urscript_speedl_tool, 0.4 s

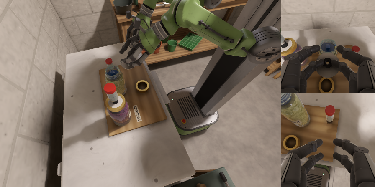R -56 423 575, -45 86 -23, -45 0 89, 22, tips 18 -19 147, 18 19 147, -18 19 146, -18 -19 147. L -70 354 392, -79 60 -13, -16 0 99, 36, tips 18 26 147, 18 -26 147, -18 -16 145, -18 15 145. Base. Camera 586, -3 85 53, 100 3 0

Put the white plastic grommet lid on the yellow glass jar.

speedl(in_tool([0.001, 0.000, 0.001, 0.00, 0.00, 0.00]), a=5) # right
rq_move(210) # right
set_thumb([0.000, 0.000, 0.000]) # right
set_index([0.000, 0.000, 0.000]) # right
set_middle([0.000, 0.000, 0.000]) # right
set_ring([0.000, 0.000, 0.000]) # right
speedl(in_tool([0.018, 0.000, 0.025, 0.00, 0.00, 0.00]), a=5) # left
rq_move(181) # left
set_thumb([0.000, 0.000, 0.000]) # left
set_index([0.000, 0.000, 0.000]) # left
set_middle([0.000, 0.000, 0.000]) # left
set_ring([0.000, 0.000, 0.000]) # left
set_base([0.000, 0.000, 0.000])
